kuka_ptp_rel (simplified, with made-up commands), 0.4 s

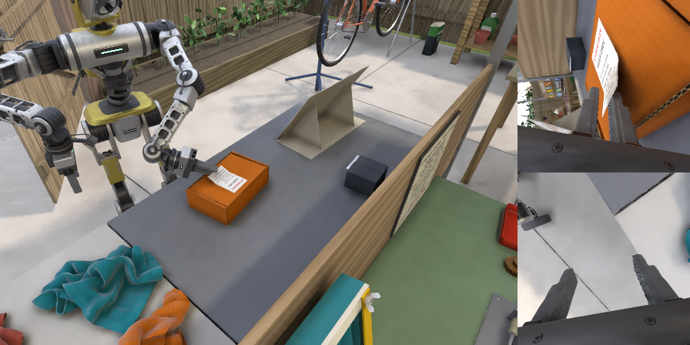R joints 100 52 -107 97 95 -80 -40, 467 -266 972, 0 0 -100, 99 -11 0, 68. L joints 75 -2 -115 57 33 -103 25, 575 135 904, 52 77 -37, -39 -17 -91, 13. Torso joints 448. Base. Camera 1420 -244 1659, -64 43 -64, 55 83 0

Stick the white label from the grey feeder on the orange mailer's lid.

L: PTP_REL {A1 -0.08, A2 -2.39, A3 1.16, A4 1.59, A5 0.38, A6 -3.98, A7 0.90}
